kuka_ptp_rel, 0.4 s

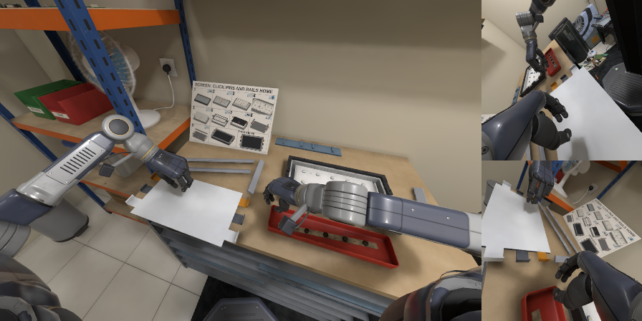R joints 63 87 -91 135 53 -60 50, 390 -116 71, 14 5 -99, 85 51 14, 16, tips 15 31 124, 24 62 125, 6 63 125, -10 40 66, -21 39 59. L joints 54 81 -76 84 116 -89 -76, 462 191 83, 9 -6 -99, 27 96 -3, 19, tips 15 -28 125, 24 -63 126, 6 -63 126, -10 -40 66, -21 -39 59. Torso joints 494. Base. Camera 116 -3 514, 73 -2 -68, -3 -100 0

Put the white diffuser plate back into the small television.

R: PTP_REL {A1 -9.98, A2 0.14, A3 -0.93, A4 -0.06, A5 1.52, A6 3.33, A7 -5.02}
R: GRIP(12.0)
R: SET_thumb({thumb_x 0.2, thumb_y 0.6, thumb_z 0.1})
R: SET_index({index_x -0.1, index_y -0.5, index_z -0.3})
R: SET_middle({middle_x 0.0, middle_y -1.0, middle_z 0.1})
R: SET_ring({ring_x 0.1, ring_y -0.5, ring_z 0.3})
R: SET_little({little_x -0.3, little_y 0.0, little_z 0.8})
L: PTP_REL {A1 7.35, A2 -1.20, A3 0.63, A4 -10.42, A5 2.73, A6 -9.80, A7 -13.32}
L: GRIP(1.4)
L: SET_thumb({thumb_x 0.6, thumb_y -8.4, thumb_z -2.7})
L: SET_index({index_x -0.5, index_y 2.4, index_z -1.0})
L: SET_middle({middle_x 0.0, middle_y 2.5, middle_z -1.5})
L: SET_ring({ring_x 0.0, ring_y -0.5, ring_z -1.0})
L: SET_little({little_x -0.2, little_y -0.1, little_z -1.0})
